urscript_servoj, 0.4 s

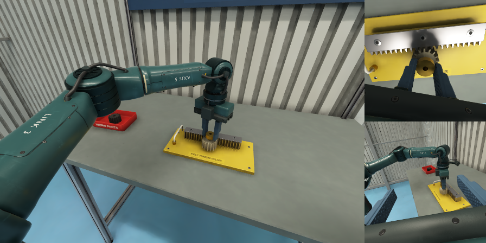R joints 36 39 22 120 -63 86 -22, 367 -228 295, 28 96 -7, 96 -27 10, 110. L joints 102 16 -96 67 -78 92 31, 552 80 73, 0 0 -100, -33 -94 0, 30. Torso joints 292. Base. Camera 114 29 383, 81 28 -52, 32 -95 0
servoj([0.6367, 0.6724, 0.3906, 2.0876, -1.1044, 1.5078, -0.3761]) # right
rq_move(0) # right
servoj([1.7814, 0.2861, -1.6841, 1.1720, -1.3608, 1.6046, 0.5407]) # left
rq_move(185) # left
set_torso([0.292])
set_base([0.000, 0.000, 0.0000])

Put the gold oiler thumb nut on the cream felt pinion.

servoj([1.7494, 0.2912, -1.6299, 1.1765, -1.4064, 1.6273, -0.3817]) # left
rq_move(254) # left
set_base([0.000, 0.000, -0.0001])
